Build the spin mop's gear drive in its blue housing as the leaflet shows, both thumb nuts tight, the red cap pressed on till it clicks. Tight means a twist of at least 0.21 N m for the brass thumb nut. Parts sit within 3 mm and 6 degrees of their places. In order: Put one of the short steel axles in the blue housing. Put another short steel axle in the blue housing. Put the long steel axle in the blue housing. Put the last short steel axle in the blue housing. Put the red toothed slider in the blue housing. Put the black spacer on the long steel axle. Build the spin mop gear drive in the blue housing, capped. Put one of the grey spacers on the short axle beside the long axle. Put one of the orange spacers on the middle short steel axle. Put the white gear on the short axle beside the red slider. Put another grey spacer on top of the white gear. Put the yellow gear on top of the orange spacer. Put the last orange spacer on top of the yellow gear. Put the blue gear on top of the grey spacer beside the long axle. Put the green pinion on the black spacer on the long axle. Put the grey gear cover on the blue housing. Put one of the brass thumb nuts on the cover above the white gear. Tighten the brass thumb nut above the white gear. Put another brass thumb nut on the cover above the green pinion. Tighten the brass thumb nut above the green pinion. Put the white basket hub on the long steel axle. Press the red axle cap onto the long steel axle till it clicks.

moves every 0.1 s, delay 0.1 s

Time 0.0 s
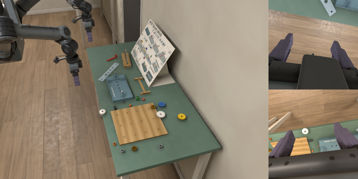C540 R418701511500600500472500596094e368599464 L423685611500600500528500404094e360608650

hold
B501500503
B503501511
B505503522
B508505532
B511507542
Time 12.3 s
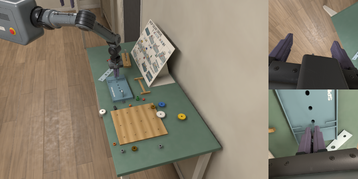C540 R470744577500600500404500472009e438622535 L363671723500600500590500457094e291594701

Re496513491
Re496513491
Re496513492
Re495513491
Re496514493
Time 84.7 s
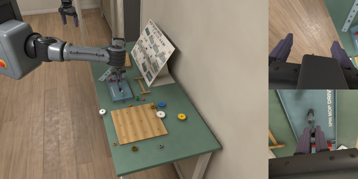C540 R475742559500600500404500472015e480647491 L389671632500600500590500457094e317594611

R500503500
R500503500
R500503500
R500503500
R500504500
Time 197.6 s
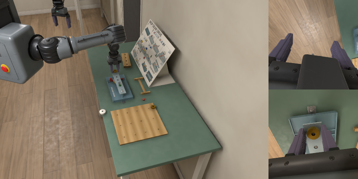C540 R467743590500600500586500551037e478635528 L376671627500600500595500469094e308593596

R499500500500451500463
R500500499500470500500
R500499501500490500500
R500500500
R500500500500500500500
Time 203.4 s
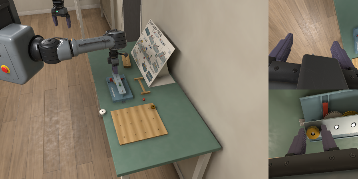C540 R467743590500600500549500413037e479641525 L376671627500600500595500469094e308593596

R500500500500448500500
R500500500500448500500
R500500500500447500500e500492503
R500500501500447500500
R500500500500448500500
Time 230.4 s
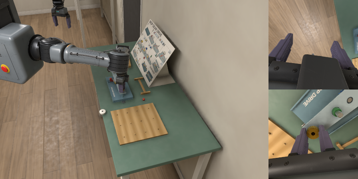C540 R482742536499600500526500596028e484641470 L376671627500600500595500469094e308594597

hold
hold
R500500500500523500500
R500500500500546500500
R500500500500552500500
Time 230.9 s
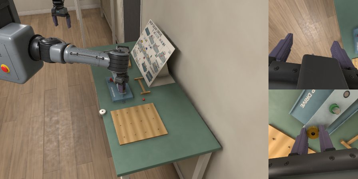C540 R482743536499600500557500582028e484641470 L376671627500600500595500469094e308594597

R500500500500553500500
R500500500500553500500
R500500500500553500500
R500500500500553500500
R501500501500553501500
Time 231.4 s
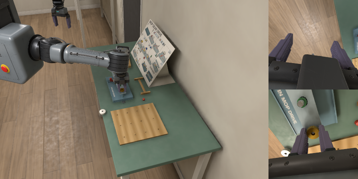C540 R482743536500600500600500494028e484641470 L376671627500600500595500469094e308594597

R501500501500553501500
R501500501500553500500
R501500501500554500500
R501500501500554500500
R501500501500553500500
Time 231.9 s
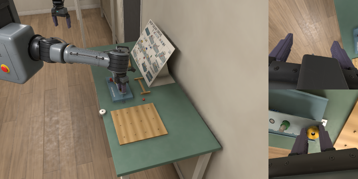C540 R482743536500600500547500412028e484641470 L376671627500600500595500469094e308594597

R501500500500553500500
R501501500500553500500
R502501500500553500500
R502501500500554500500
R502501500500554500500
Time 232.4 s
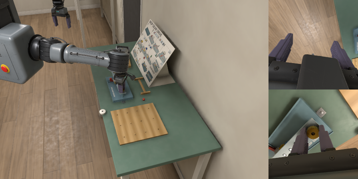C540 R482743536500600500449500414028e484641470 L376671627500600500595500469094e308594597

R502501500500553500500
R502501500500553499500
R501501500500553499500
R501501499500553500500
R501501499500553500500
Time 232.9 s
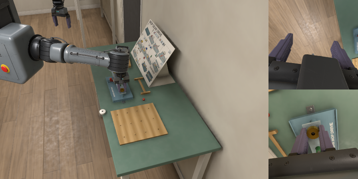C540 R482743536500600500400500498028e484641471 L376671627500600500595500469094e308594597

R501501499500554500500
R501501499500554500500
R501501499500553500500
R501501499500553500500
R501501499500550500510
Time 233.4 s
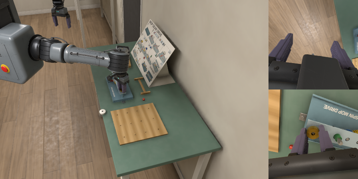C540 R482743536500600499446501584028e484641471 L376671627500600500595500469094e308594597

R501501499500531500509
hold
hold
R500501500500500500500
hold
hold
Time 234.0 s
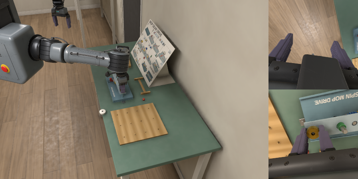C540 R482743536500600499472501596028e484641471 L376671627500600500595500469094e308594597

hold
R500500500
hold
hold
R500500500
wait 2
R500500500500477500500
R500500500500454500500
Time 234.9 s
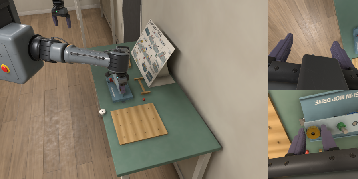C540 R482743536500600499458501591037e484641471 L376671627500600500595500469094e308594597

R500500500500447500500
R500500500500447500500
R500500500500447500500
R500500500500447500500
R500500500500447500500
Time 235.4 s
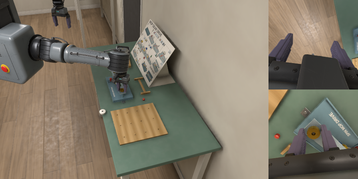C540 R482743536500600500401500512037e484641471 L376671627500600500595500469094e308594597

R500500500500447499500
R500500500500446499500
R500500500500446500500
R500500500500447500500
R500500500500447500500
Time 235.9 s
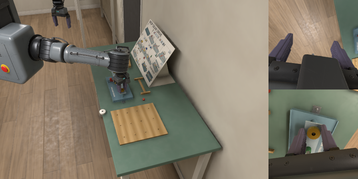C540 R482743536500600500439500421037e484641470 L376671627500600500595500469094e308594597

R500500500500447500500
R500500500500446499500
R500500500500447499500
R500500500500447500500
R500500500500447500500
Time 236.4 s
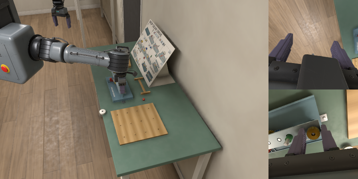C540 R482743536500600500536500407037e484641470 L376671627500600500595500469094e308594597

R500500500500447500500
R500500500500446500500
R500500500500446500500
R500500500500447500500
R500500500500447500500
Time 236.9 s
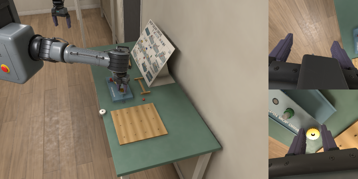C540 R482743536499600500598501482037e484641471 L376671627500600500595500469094e308594597

R500500499500447500500
R500500499500447500500
R500500500500446500500
R500500501500450500463
R500500500500470500500
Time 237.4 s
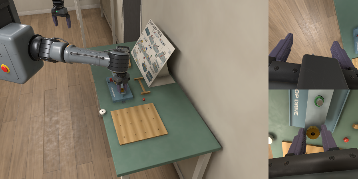C540 R482743536499600499568501573037e484641471 L376671627500600500595500469094e308594597

R500500500500490500500
R500500500
hold
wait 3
R500500500500523500500
R500500500500546500500
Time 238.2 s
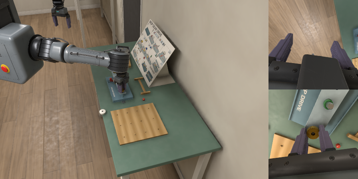C540 R482743536499600499565501576029e484641471 L376671627500600500595500469094e308594597

R500500501500553500500
R500500501500553500500
R500500501500554500500
R501500501500554500500
R501500501500554500500
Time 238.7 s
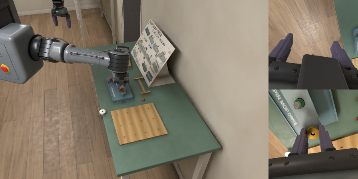C540 R482743536499600500599501485029e484641470 L376671627500600500595500469094e308594597

R501500501500554500500
R501500501500554500500
R501500501500554500500
R501500501500554500500
R502500501500554500500
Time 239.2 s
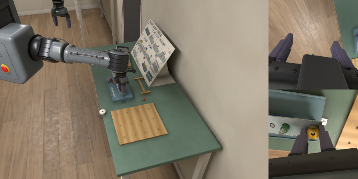C540 R482743536500600500537500407029e484640471 L376671627500600500595500469094e308594597

R502500500500554500500
R502500500500554500500
R502500500500554499500
R502500500500554499500
R502500500500553500500
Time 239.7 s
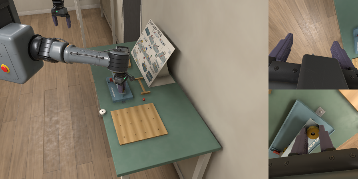C540 R482743536500600500439500420029e484641471 L376671627500600500595500469094e308594597

R501500500500554500500
R501500499500554500500
R501500499500554500500
R501500499500554500500
R501500499500554500500
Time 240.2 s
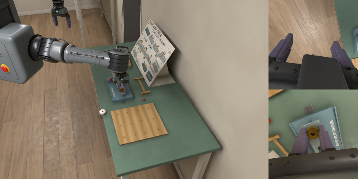C540 R482743536500600500401500511029e484641471 L376671627500600500595500469094e308594597

R501501499500554500500
R501501499500553500500
R500501499500553500500
R500501499500550500510
R500500500500531500508
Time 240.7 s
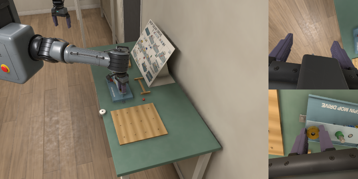C540 R482743536500600499458501591029e484641471 L376671627500600500595500469094e308594597

R500500500500511500500
hold
hold
hold
hold
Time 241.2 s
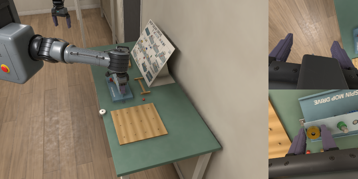C540 R482743536500600499475501597037e484641471 L376671627500600500595500469094e308594597

hold
R500500500500478500500
R500500500500455500500
R500500500500448500500
R500500500500447500500
R500500500500447500500
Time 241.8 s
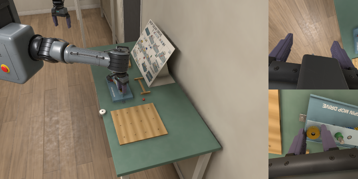C540 R482743536500600500422501563037e484641471 L376671627500600500595500469094e308594597

R500500500500448500500
R500500500500448500500
R500500500500447500500
R501500500500447499500
R501500500500448499500
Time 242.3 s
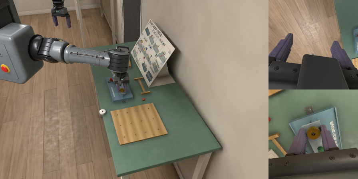C540 R482743536500600500406500467037e484641471 L376671627500600500595500469094e308594597

R500500500500448500500
R500500500500448500500
R500500500500448500500
R500500500500447500500
R500500500500447499500
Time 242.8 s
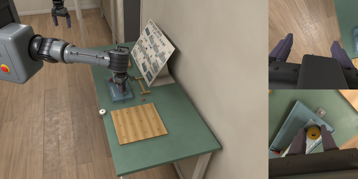C540 R482743536500600500477500403037e484640471 L376671627500600500595500469094e308594597

R500500500500448499500
R500500500500448500500
R500500500500447500500
R500500500500447500500
R500500500500448500500
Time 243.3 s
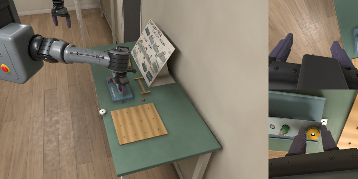C540 R482743536500600500571500429037e484640471 L376671627500600500595500469094e308594597

R500500500500448500500
R500500500500448500500
R500500500500447500500
R500500500500447500500
R500500500500448500500
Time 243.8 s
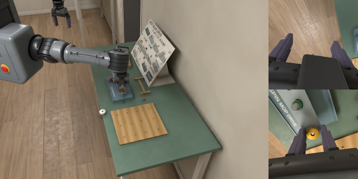C540 R482743536499600500598501522037e484641471 L376671627500600500595500469094e308594597

R499500500500452500463
R500500500500470500500
R500500500500489500500
hold
hold
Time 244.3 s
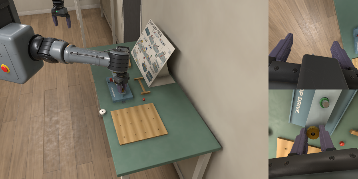C540 R482743536499600500570501572029e484641471 L376671627500600500595500469094e308594597

hold
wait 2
R500500500500523500500
R500500500500545500500
R500500501500552500500
R500500501500552500500
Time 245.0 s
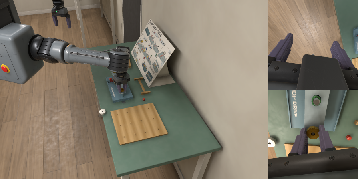C540 R482743536499600500594501535029e484640471 L376671627500600500595500469094e308594597

R501500501500552500500
R501500501500553500500
R501500501500553500500
R501500501500552500500
R501500501500552500500
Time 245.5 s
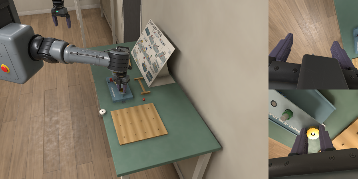C540 R482743536500600500580500440029e484640471 L376671627500600500595500469094e308594597

R501500501500553500500
R501500501500553500500
R501500500500552500500
R501500500500552500500
R502500500500553500500
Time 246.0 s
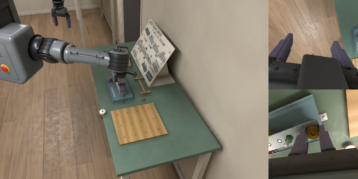C540 R482743536500600500492500400029e484640471 L376671627500600500595500469094e308594597

R502500500500553500500
R501500500500553500500
R501500500500552500500
R501500500500552500500
R501500500500553500500
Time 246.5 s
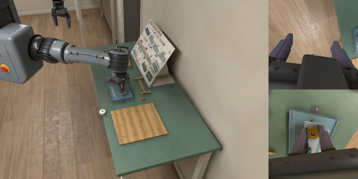C540 R482743536500600500411500454029e484641471 L376671627500600500595500469094e308594597

R501500499500553500500
R501500499500552500500
R501500499500552500500
R501500499500552500500
R501500499500553500500
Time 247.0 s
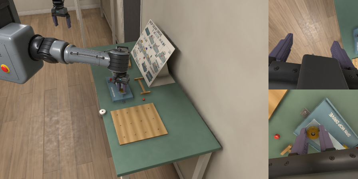C540 R482743536500600499414501550029e484641471 L376671627500600500595500469094e308594597

R500500500500553500500
R500500500500549500510
R500500500500530500508
hold
hold
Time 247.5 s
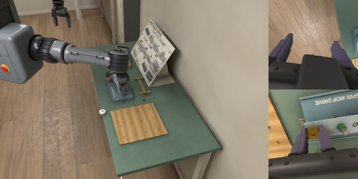C540 R482744536500600499473501596029e484641471 L376671627500600500595500469094e308594597

R500500500500500500500
hold
hold
hold
R500500500500478500500
R500500500500456500500
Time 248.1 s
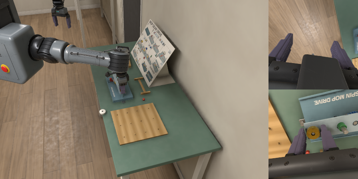C540 R482744536500600499461501592037e484641471 L376671627500600500595500469094e308594597

R500500500500449500500
R500500500500448500500
R500500500500448500500
R500500500500449500500
R500500500500449500500
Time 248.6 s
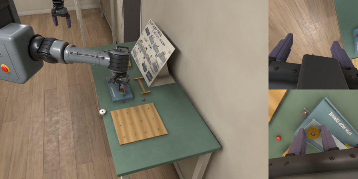C540 R482744536500600500402500518037e484641471 L376671627500600500595500469094e308594597

R501500500500448500500
R501500500500448500500
R500500500500449500500
R500500500500449499500
R500500500500448499500
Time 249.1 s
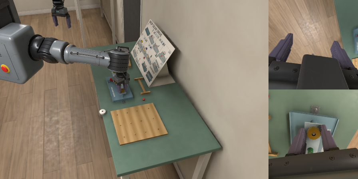C540 R482744536501600500431500428037e484640471 L376671627500600500595500469094e308594597

R500500500500448500500
R500500500500449500500
R500500500500449500500
R500500500500448500500
R500500500500448500500
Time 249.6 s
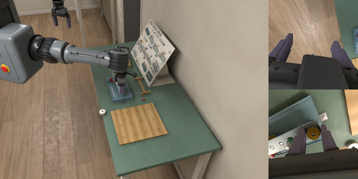C540 R482744536500600500523500403037e484640471 L376671627500600500595500469094e308594597

R500500500500449500500
R500500500500449500500
R500500500500448500500
R500500500500448500500
R500500500500449500500
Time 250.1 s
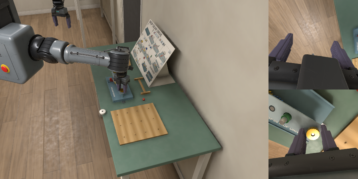C540 R482744536499600500594500466037e484641471 L376671627500600500595500469094e308594597

R500500500501449500500
R500500500501448500500
R500500499500448500500
R499500500500452500463
R500500500500471500500
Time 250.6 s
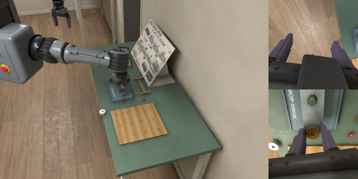C540 R482744536499600500581501559037e484640471 L376671627500600500595500469094e308594597

R500500500500490500500
hold
hold
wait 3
R500500501500522500500
R500500501500544500500
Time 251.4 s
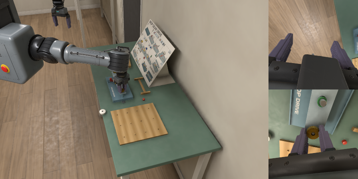C540 R482744536499600500578501562028e484640471 L376671627500600500595500469094e308594597

R500500501500551500500
R500500501500552500500
R501500501500552500500
R501500501500552500500
R501500501500552500500
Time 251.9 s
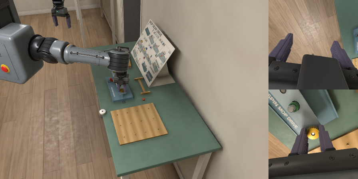C540 R482744536500600500592501460028e484640471 L376671627500600500595500469094e308594597

R501500501500552500500
R501500501500552500500
R502500501500552500500
R502500501500552500500
R502500501500552500500
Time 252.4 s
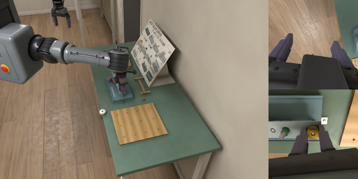C540 R482744536500600500526500404028e484640471 L376671627500600500595500469094e308594597

R502500500500552500500
R502500500500552499500
R502500500500552499500
R502500500500552500500
R502500500500551500500
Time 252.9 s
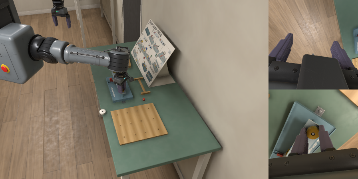C540 R482744536500600500433500425028e484640471 L376671627500600500595500469094e308594597

R502500499500552500500
R501500499500552500500
R501500499500552500500
R501500499500552500500
R501500499499552500500
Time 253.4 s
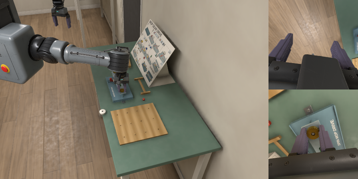C540 R482744536500600500401500515028e484641471 L376671627500600500595500469094e308594597

R501500499500552500500
R500500499500551500500
R500500499500551500500
R500500499500548501510
R500500499500530501509
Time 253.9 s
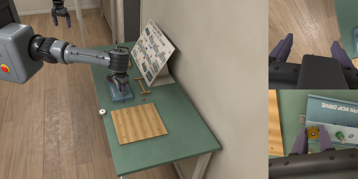C540 R482744536500600500458501591028e484641471 L376671627500600500595500469094e308594597

R500500500500510500500
hold
R500500500500500500500
hold
hold
